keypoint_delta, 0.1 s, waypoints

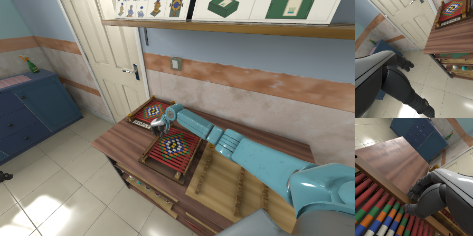R -109 544 483, 0 100 0, -89 0 46, 14, tips 16 30 124, 24 59 126, 7 60 125. L -430 326 87, 0 100 0, 37 0 -93, 96, tips 15 12 123, 21 -106 124, 4 -106 125. Base. Head -22 41. Camera 1431, 0 65 76, 100 0 0

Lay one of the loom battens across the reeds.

R500508500488500506512500494t502513497i498493497m499496498 L500501500 B500500500 E505500
